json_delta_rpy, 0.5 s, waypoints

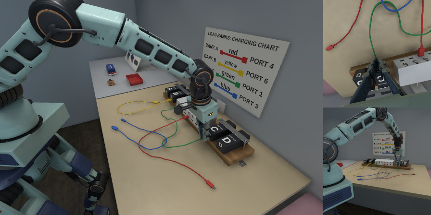R 699 87 916, 19 11 -98, -47 88 1, 11. Base. Camera 573 -384 1368, -7 82 -56, 100 7 -3

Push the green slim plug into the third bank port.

{"arm": {"position": {"x": 2.4, "y": 0.4, "z": -0.2}, "rotation": {"roll": 0.5, "pitch": -1.2, "yaw": -0.3}, "grip": 0.00}, "base": {"forward": 0.4, "left": 0.3, "turn_left": 0.0}}
